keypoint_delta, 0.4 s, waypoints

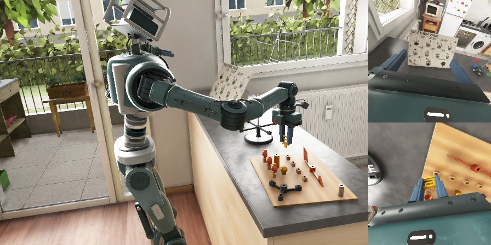R 366 528 1177, 0 100 0, 53 0 -85, 26. L -103 241 1930, 94 29 16, 16 1 -99, 110. Base. Camera 612, -3 33 94, 100 9 0

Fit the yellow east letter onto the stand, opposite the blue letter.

R497492513510499475493499526
